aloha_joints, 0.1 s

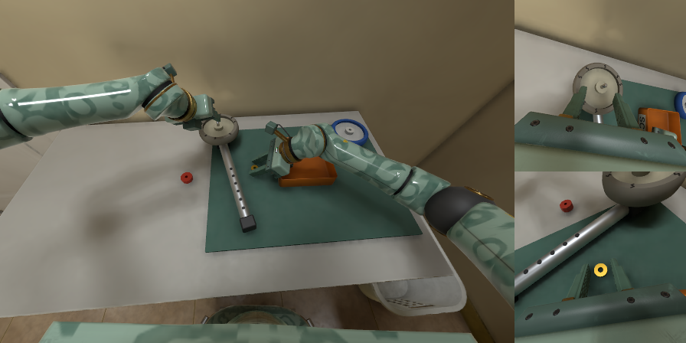R joints 65 26 -68 87 -116 58 -53, 551 16 25, 11 71 -69, 99 -14 1, 37. L joints 98 43 -94 106 -148 69 60, 636 154 137, 60 -17 -78, 1 -97 22, 48. Torso joints 208. Base. Camera 198 2 509, 57 1 -82, 2 -100 0
[1.710, 0.747, -1.638, 1.843, -2.590, 1.212, 1.044, 0.44, 1.128, 0.448, -1.190, 1.518, -2.016, 1.017, -0.917, 0.33, 0.208, 0.000, 0.000, 0.000]

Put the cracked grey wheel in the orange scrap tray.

[1.725, 0.744, -1.666, 1.796, -2.522, 1.079, 0.902, 0.44, 1.128, 0.448, -1.190, 1.518, -2.016, 1.017, -0.917, 0.33, 0.208, 0.000, 0.000, 0.000]
